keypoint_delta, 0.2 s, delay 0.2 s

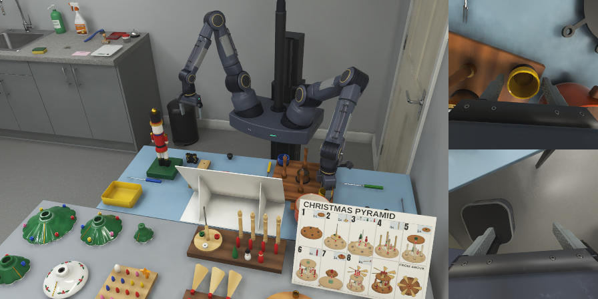R -238 1010 1780, 0 100 0, -86 0 50, 110. L 366 1105 1206, 0 100 0, -1 0 -100, 71. Base. Camera 1902, -4 58 82, 100 6 0

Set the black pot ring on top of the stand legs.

R500500500500500500500500500 L502460498511500501488500500 B500500500
